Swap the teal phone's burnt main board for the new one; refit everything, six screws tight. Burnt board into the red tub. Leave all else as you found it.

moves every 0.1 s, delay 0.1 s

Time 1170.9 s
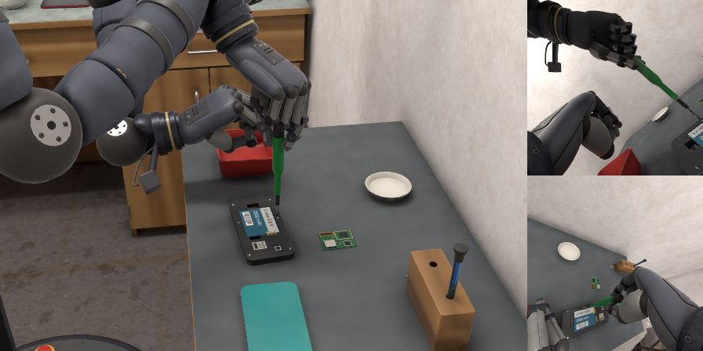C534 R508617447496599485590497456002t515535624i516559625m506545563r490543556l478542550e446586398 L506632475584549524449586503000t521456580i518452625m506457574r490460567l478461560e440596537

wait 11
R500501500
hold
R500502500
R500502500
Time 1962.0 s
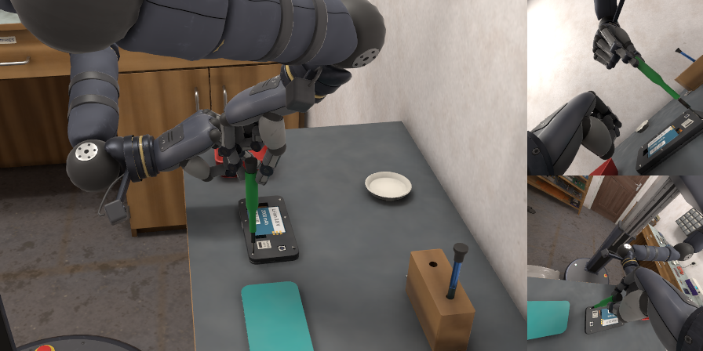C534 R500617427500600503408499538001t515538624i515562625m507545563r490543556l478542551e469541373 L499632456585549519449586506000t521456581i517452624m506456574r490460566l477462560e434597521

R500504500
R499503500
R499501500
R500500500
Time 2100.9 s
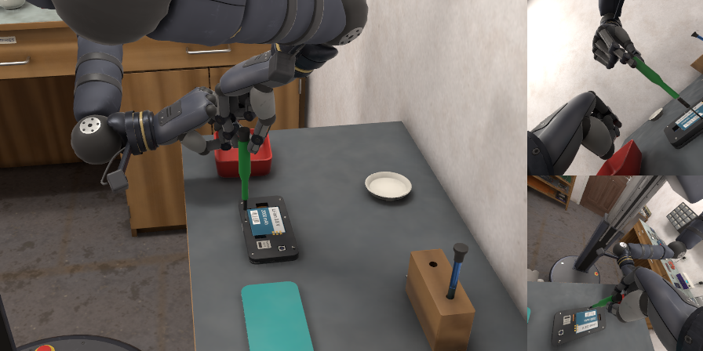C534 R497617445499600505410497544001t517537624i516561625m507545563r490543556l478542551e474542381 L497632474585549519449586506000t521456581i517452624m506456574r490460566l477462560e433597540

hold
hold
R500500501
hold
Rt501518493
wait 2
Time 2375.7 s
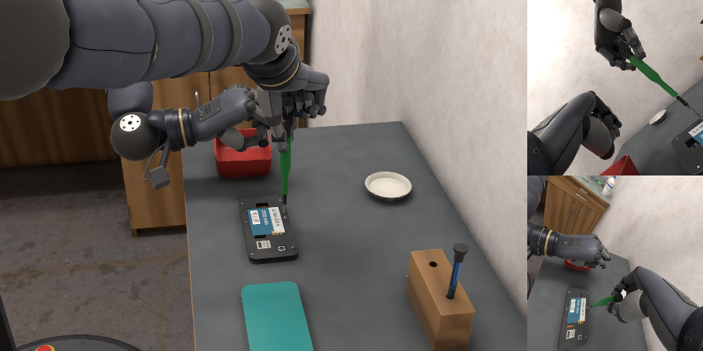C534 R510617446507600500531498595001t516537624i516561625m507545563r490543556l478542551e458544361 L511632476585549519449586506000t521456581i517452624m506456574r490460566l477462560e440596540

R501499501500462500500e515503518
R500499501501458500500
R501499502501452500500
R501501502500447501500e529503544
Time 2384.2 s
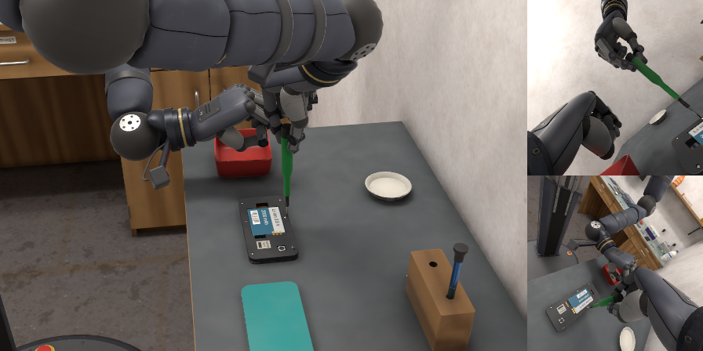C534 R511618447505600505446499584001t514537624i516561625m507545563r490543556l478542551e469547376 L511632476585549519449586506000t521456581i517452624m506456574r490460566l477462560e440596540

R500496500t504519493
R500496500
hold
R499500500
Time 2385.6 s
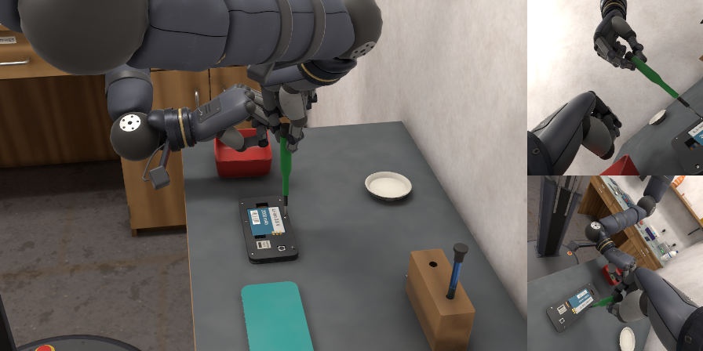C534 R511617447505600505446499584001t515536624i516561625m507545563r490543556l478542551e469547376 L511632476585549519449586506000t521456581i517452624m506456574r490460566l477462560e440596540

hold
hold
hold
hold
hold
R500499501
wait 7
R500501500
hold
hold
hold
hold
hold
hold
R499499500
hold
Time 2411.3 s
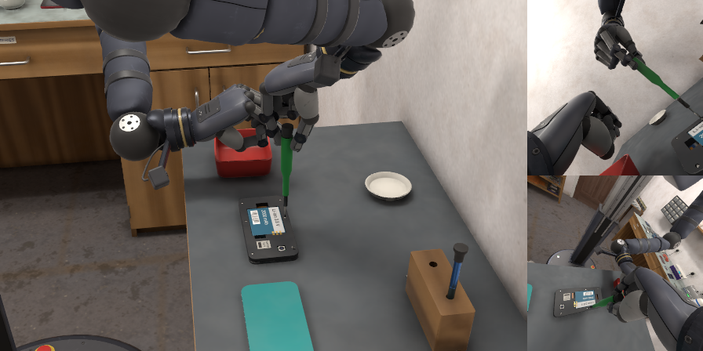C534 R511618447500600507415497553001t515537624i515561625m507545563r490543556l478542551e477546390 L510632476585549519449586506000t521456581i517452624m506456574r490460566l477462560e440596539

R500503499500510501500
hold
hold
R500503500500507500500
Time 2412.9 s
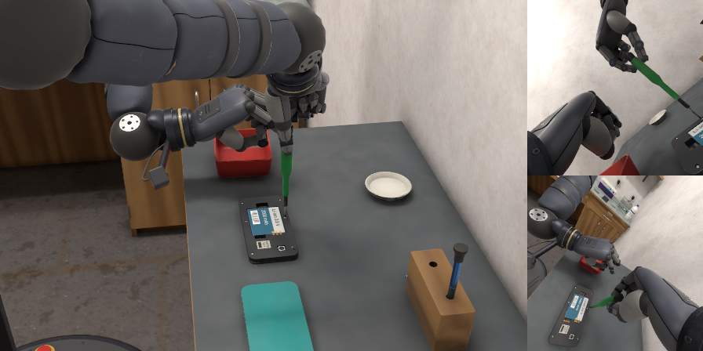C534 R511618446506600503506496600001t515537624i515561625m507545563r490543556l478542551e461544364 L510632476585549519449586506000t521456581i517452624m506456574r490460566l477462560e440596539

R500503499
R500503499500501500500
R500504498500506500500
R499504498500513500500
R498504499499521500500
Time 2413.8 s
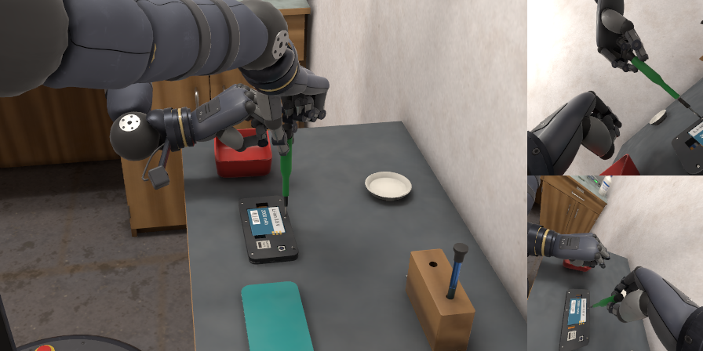C534 R510618447507600500549497587001t514537624i515561625m507545563r490543556l478542551e454549361 L511632476585549519449586506000t521456581i517452624m506456574r490460566l477462560e440595539

R500504499500532500500
R500504500500527500500
R500503500500520499500
R500503500499511499500
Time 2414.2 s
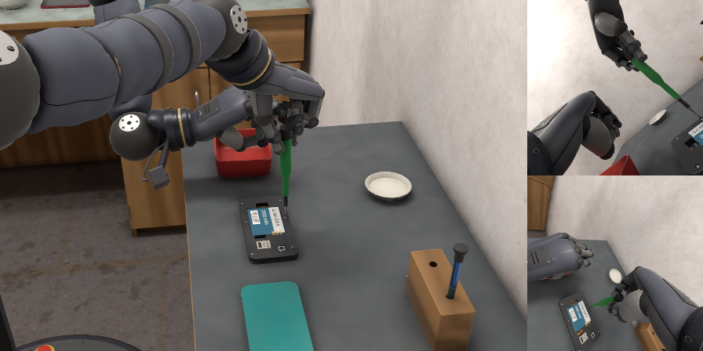C534 R510618446506600498578496562001t515537624i515561625m507545563r490543556l478542551e450557362 L510632476585549519449586506000t521456581i517452624m506456574r490460566l477462560e440595539

R500503499499505500500
R500503499
hold
hold
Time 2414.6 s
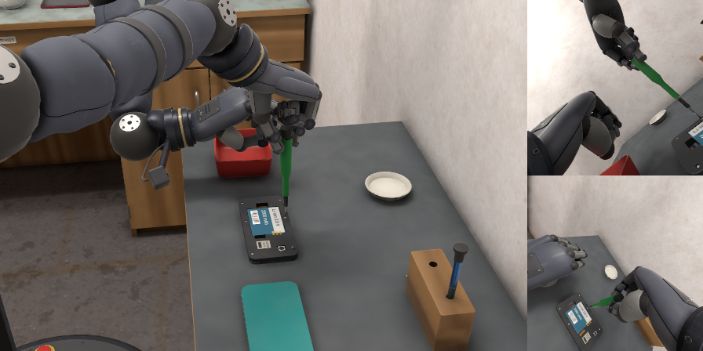C534 R510618446507600497584496554001t515537624i515561625m507545563r490543556l478542551e449559363 L511632476585549519449586506000t521456581i517452624m506456574r490460566l477462560e440595539

R500502500
R500500500
R500498499
R500496499500498500500
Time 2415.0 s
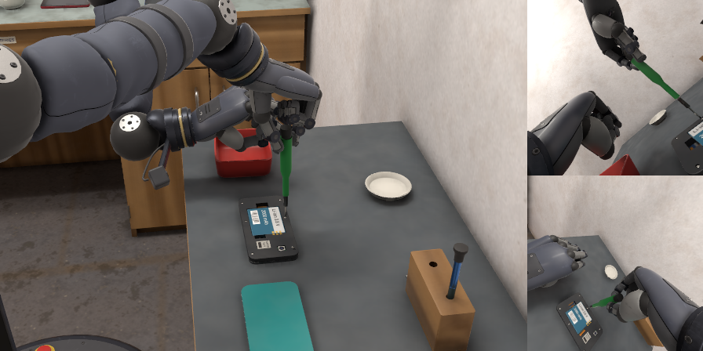C534 R510617446507600497584496554001t515537624i515561625m507545563r490543556l478542551e449559363 L511632476585549519449586506000t521456581i517452624m506456574r490460566l477462560e440595539

R500496501500489501500
R500499501499479501500
R501500501500472500500e513473493
R500501500500469500500
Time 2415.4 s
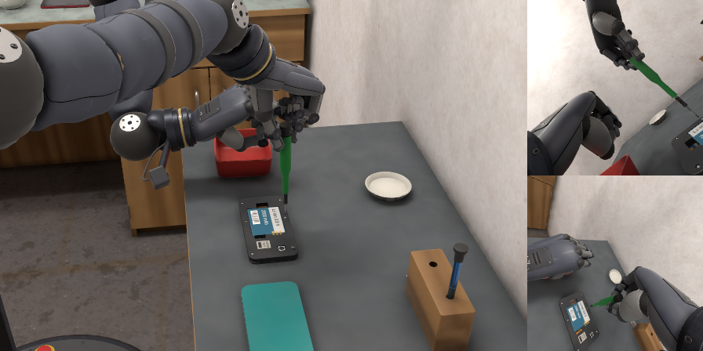C534 R510617447506600497571497570001t516537624i515561625m507545563r490543556l478542551e451555362 L511632476585549519449586506000t521456581i517452624m506456574r490460566l477462560e440595539

R501500498500468500500
R501499499500468500500
R502499500500468500500
R501499500500468501500
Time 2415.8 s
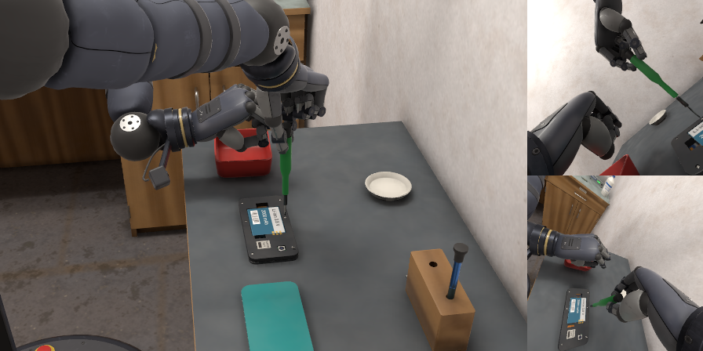C534 R510617446507600500531498595001t516537624i515561625m507545563r490543556l478542551e457544361 L511632476585549519449586506000t521456581i517452624m506456574r490460566l477462560e440596540

R500500500500465501500e513503515
R500500501501459500500
R501499502501453500500e522506530
R501499502501449500500
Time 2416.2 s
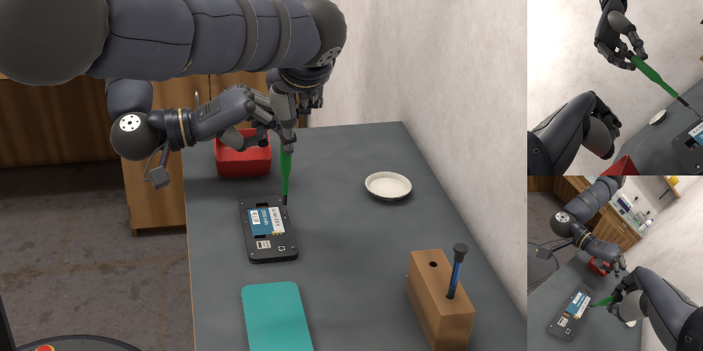C534 R511617446505600504477497597001t516537624i515561625m507545563r490543556l478542551e463544367 L511632476585549519449586506000t521456581i517452624m506456574r490460566l477462560e440596540

R502499502500446500500
R501500502499445500500e529497551
R501500501499445500500
R501500501499445500500
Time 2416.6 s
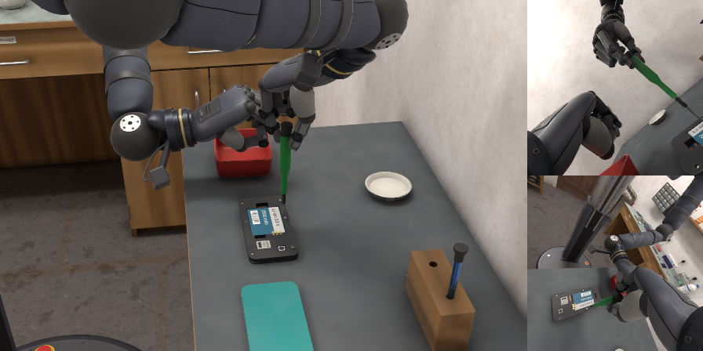C534 R511617447500600507410497543001t516537624i515561625m507545563r490543556l478542551e477545390 L511632476585549519449586506000t521456581i517452624m506456574r490460566l477462560e440596539

R500500501499447500500e516492547
R500500500499457500500
R501500500499469499500
R500501500499483499500
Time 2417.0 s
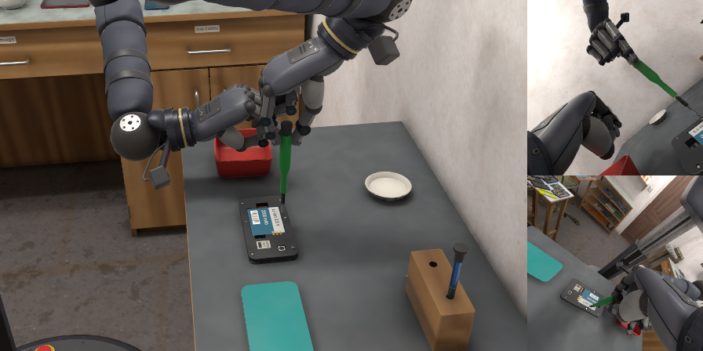C534 R511617448496600506402497481001t516537624i515561625m507545563r490543556l478542551e483542405 L511632476585549519449586506000t521456581i517452624m506456574r490460566l477462560e440596539

hold
R500501499
R500501499500500500500
R500501500
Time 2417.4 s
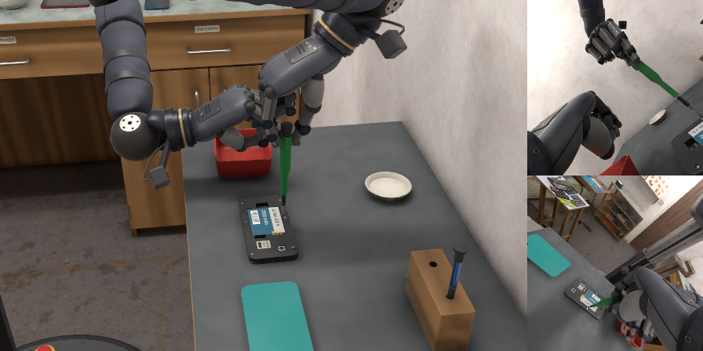C534 R511617447496600505403497476001t516537624i515561625m507545563r490543556l478542551e483542406 L511632476585549519449586506000t521456581i517452624m506456574r490460566l477462560e440596540

hold
hold
hold
R499499500501500498500
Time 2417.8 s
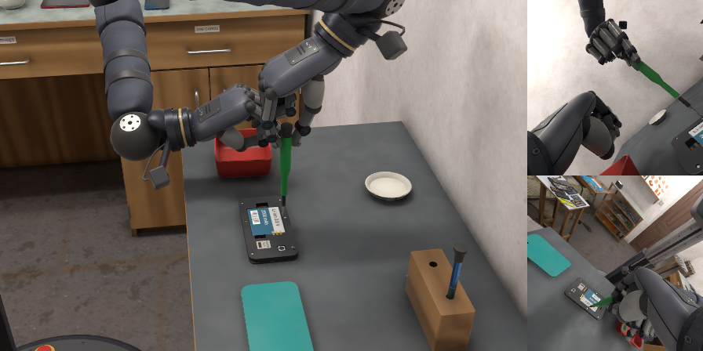C534 R511617447496600505403497476001t516537624i515561625m507545563r490543556l478542551e483543407 L511632476585549519449586506000t521456581i517452624m506456574r490460566l477462560e440596540

R499499500501500497500
hold
R500500500
hold
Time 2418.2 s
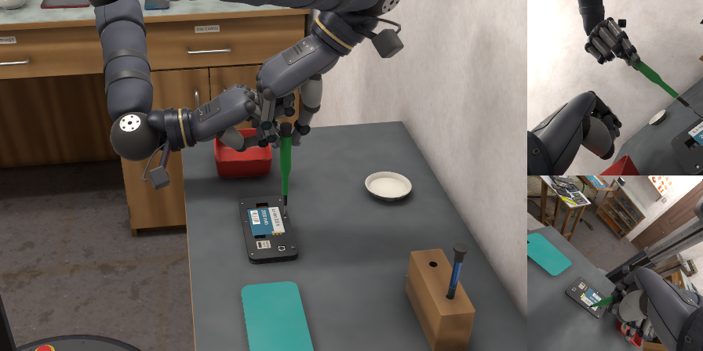C534 R511617447498600506403500476001t516537624i515561625m507545563r490543556l478542551e482542405 L511632476585549519449586506000t521456581i517452624m506456574r490460566l477462560e440596540

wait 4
R499501501
hold
hold
hold
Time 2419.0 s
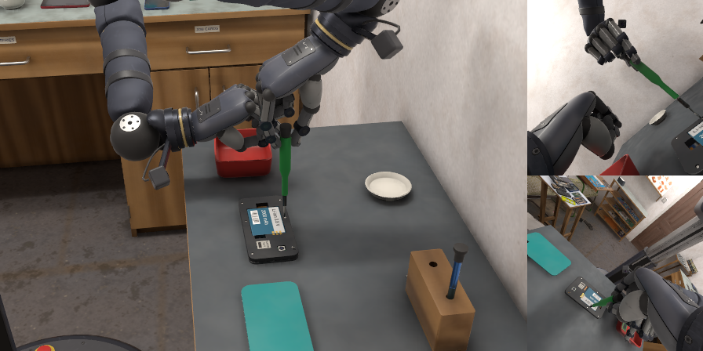C534 R511617448498600506403500476001t516537624i515561625m507545563r490543556l478542551e482542405 L511632476585549519449586506000t521456581i517452624m506456574r490460566l477462560e440596540

hold
hold
R501500500
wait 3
R499501500
hold
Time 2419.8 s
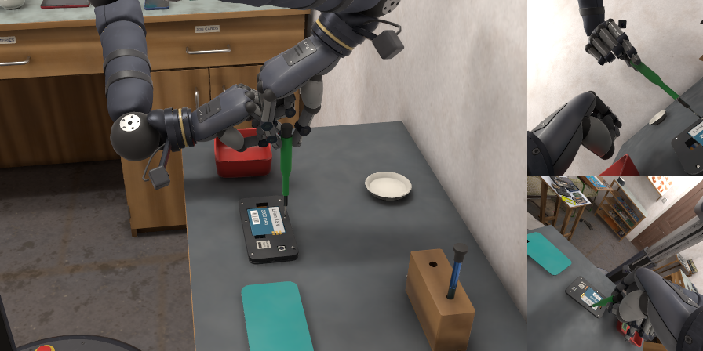C534 R511617448498600506403500476001t516537624i515561625m507545563r490543556l478542551e482542405 L511632476585549519449586506000t521456581i517452624m506456574r490460566l477462560e440596540

R500501500
hold
R500501500
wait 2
R500502500
hold
R500503500
R500503499500501500500
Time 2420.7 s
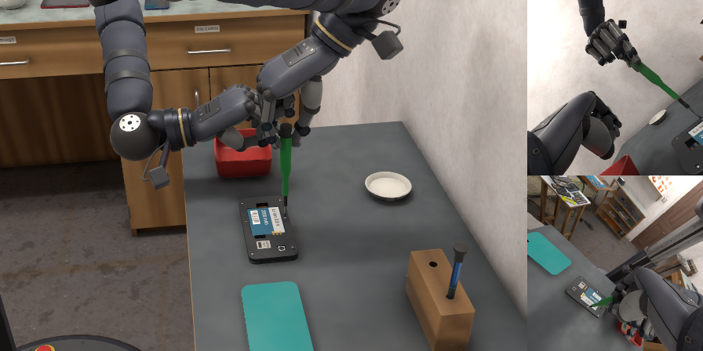C534 R511618448498600506403500476001t516537624i515561625m507545563r490543556l478542551e482543405 L511632476585549519449586506000t521456581i517452624m506456574r490460566l477462560e440596540

R500503499500506500500
R500503499500513500500
R500503499500522500500e496502486
R500503499501529500500
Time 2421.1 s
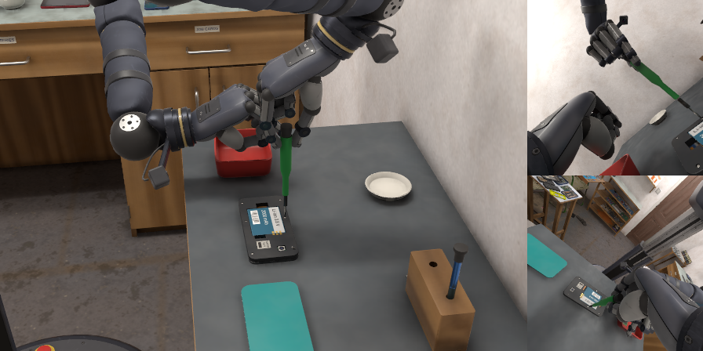C534 R511618448499600506401500489001t515537624i515561625m507545563r490543556l478542551e482543404 L511632476585549519449586506000t521456581i517452624m506456574r490460566l477462560e440596540

R500503498501532500500
R499503498500532500500
R500503498500532500500e490503473
R500503499500531500500
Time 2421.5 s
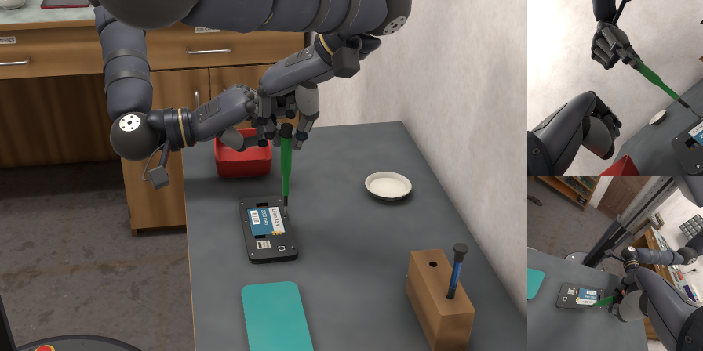C534 R511618447503600506406500534001t515537624i515561625m507545563r490543556l478542551e479545394 L511632476585549519449586506000t521456581i517452624m506456574r490460566l477462560e440595539

R499503499500526501500
R499503499500519501500
R500503499500510500500
hold
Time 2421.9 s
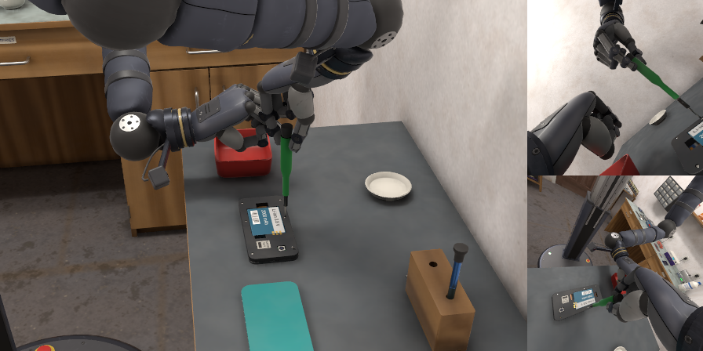C534 R511618447504600505423500563001t515537624i515561625m507545563r490543556l478542551e474546384 L510632476585549519449586506000t521456581i517452624m506456574r490460566l477462560e440595539

hold
R499503499500507500500
R499503498500514500500
R499503498500522500500
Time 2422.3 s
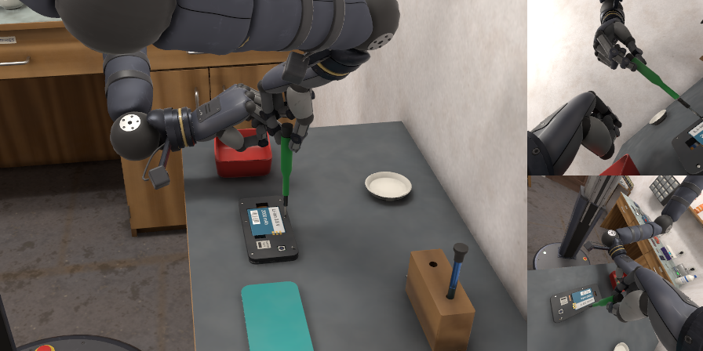C534 R511618447505600505429500571001t515537624i515561625m507545563r490543556l478542551e473546382 L511632476585549519449586506000t521456581i517452624m506456574r490460566l477462560e440595539

R499503498500529500500e486498475
R499503498500532500500
R499503499500532500500
R499503499500532500500
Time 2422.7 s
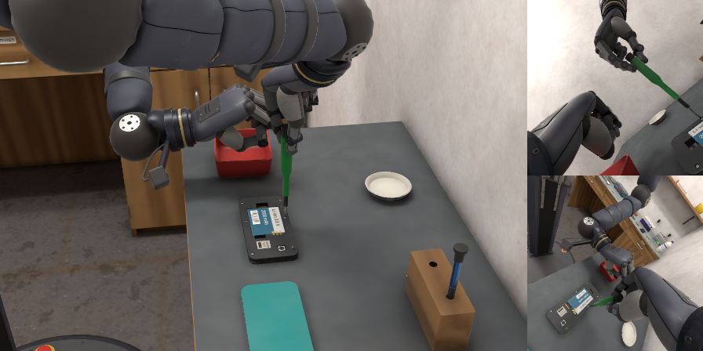C534 R511618447506600502461500592001t515537624i515561625m507545563r490543556l478542551e468545374 L510632476585549519449586506000t521456581i517452624m506456574r490460566l477462560e440595539

R498503499500531500500
R498503499501525500500e490494485
R499503500501518500500t502519493
R500503500500510500500
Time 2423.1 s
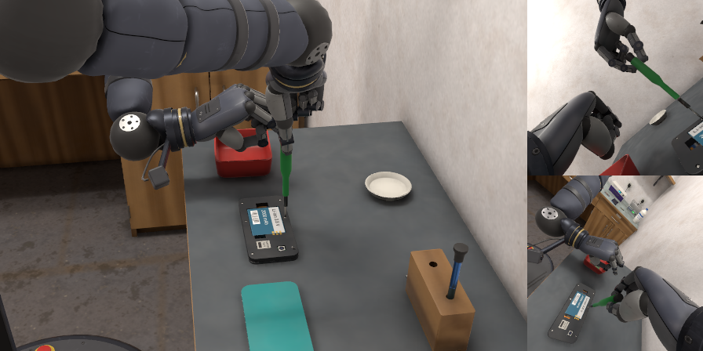C534 R511618447507600500500500600001t515537624i515561625m507545563r490543556l478542551e463543366 L510632476585549519449586506000t521456581i517452624m506456574r490460566l477462560e440595539

R499503500500504500500
hold
hold
R499503498499507501500
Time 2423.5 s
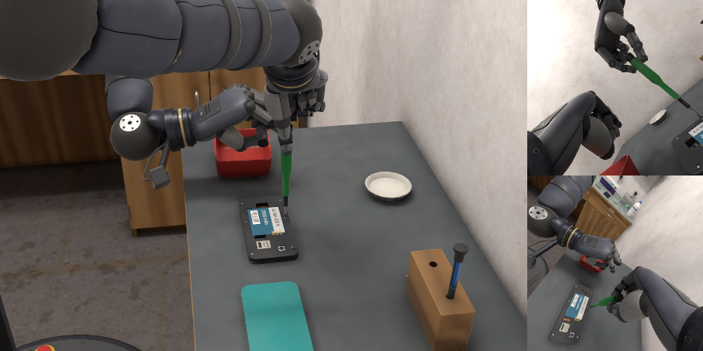C534 R511618447507600500506499600001t515537624i515561625m507545563r490543556l478542551e462542365 L511632476585549519449586506000t521456581i517452624m506456574r490460566l477462560e440595539

R499503498499514501500
R499503498500522500500
R498503500500528500500e489508492
R498503500500531501500
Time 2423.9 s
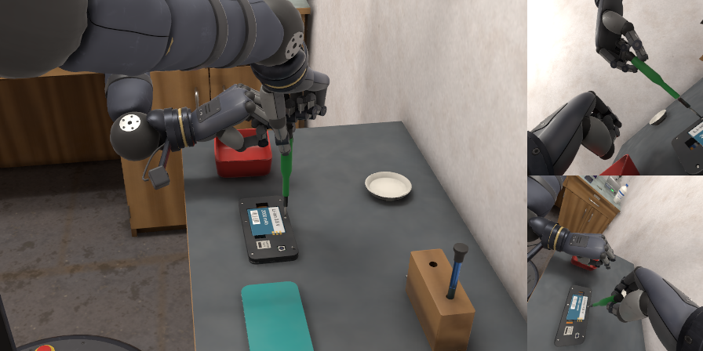C534 R510618447507600498535500594001t515537624i515561625m507545563r490543556l478542551e460542362 L511632476585549519449586506000t521456581i517452624m506456574r490460566l477462560e440596539

R498503500500532500500
R499503500500532500500
R500503500500532500500
R500503500499527500500
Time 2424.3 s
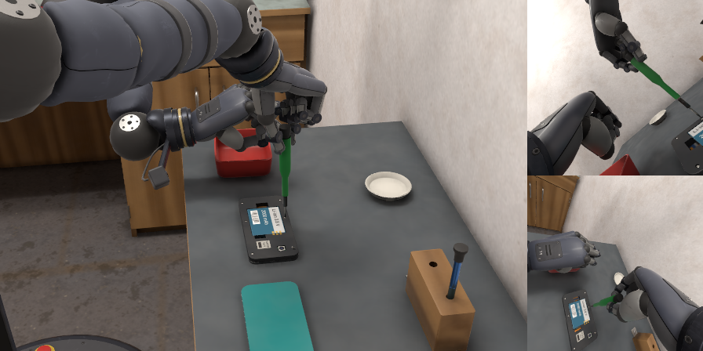C534 R510618447504600496573500568001t515537624i515561625m507545563r490543556l478542551e454551362 L511632476585549519449586506000t521456581i517452624m506456574r490460566l477462560e440596540

R500503500499519500500
R500503500500510500500
R500502499500504500500
hold
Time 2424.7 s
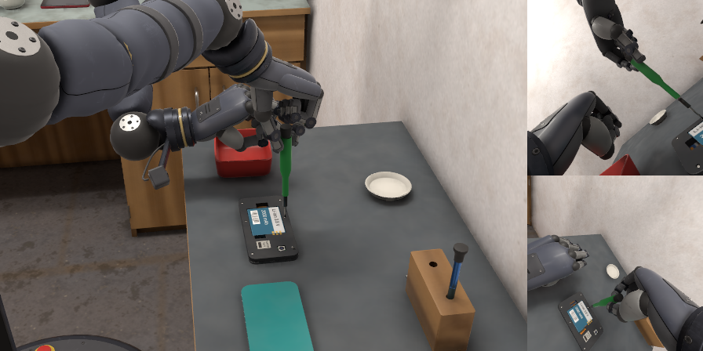C534 R510618447504600495584499554001t515537624i515561625m507545563r490543556l478542551e453555364 L511632476585549519449586506000t521456581i517452624m506456574r490460566l477462560e440596540

hold
R499503500500507500500
R499503500500514500500
R499503500499522501500
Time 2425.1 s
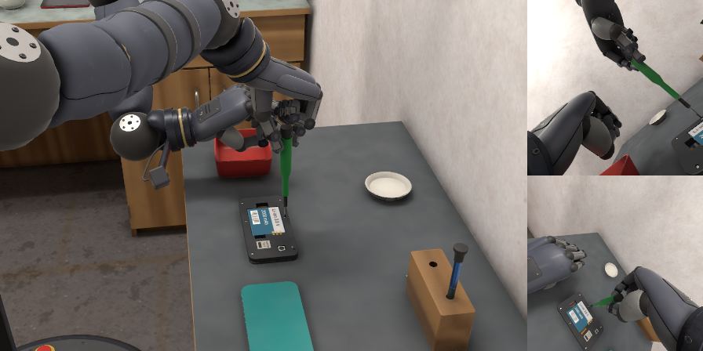C534 R510618447504600495589499546001t515537624i515561625m507545563r490543556l478542551e453558365 L511632476585549519449586506000t521456581i517452624m506456574r490460566l477462560e440596540

R499503501499528501500
R499503501500532500500
R500503501500532500500e504519525
R500503500499532501500
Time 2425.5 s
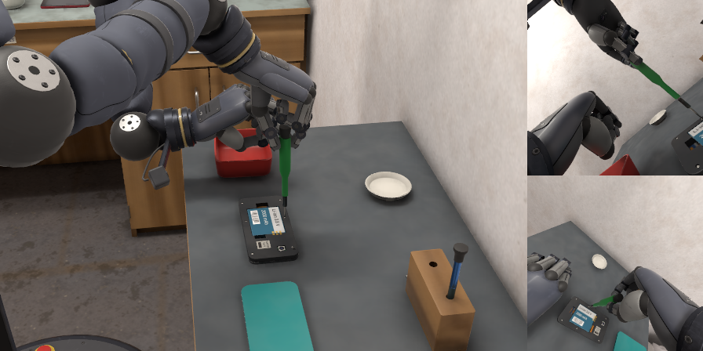C534 R510618447501600494600499510001t515537624i515561625m507545563r490543556l478542551e453564371 L511632476585549519449586506000t521456581i517452624m506456574r490460566l477462560e440596540

R499503500499531501500
R499503501499526500500
R500503500499519500500
R500503499499511500500
